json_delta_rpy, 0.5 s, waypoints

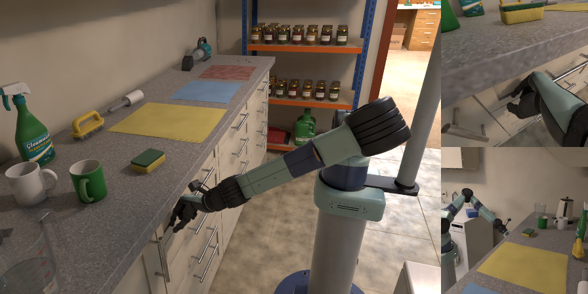R 497 368 15, 46 46 -76, 71 -71 0, 5, tips 15 32 124, 16 60 125, 6 43 74, -10 41 66, -21 39 60. Camera 114 999 673, 30 -83 -48, -95 -32 -4

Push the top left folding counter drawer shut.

{"arm": {"position": {"x": -63.7, "y": 0.2, "z": 26.1}, "rotation": {"roll": 0.0, "pitch": 0.0, "yaw": 0.1}, "grip": 0.30, "thumb": {"thumb_x": 0.0, "thumb_y": -14.7, "thumb_z": 0.0}, "index": {"index_x": -0.2, "index_y": 17.2, "index_z": 0.1}, "middle": {"middle_x": -0.1, "middle_y": -0.1, "middle_z": 0.0}, "little": {"little_x": 0.3, "little_y": 0.1, "little_z": 0.0}}}
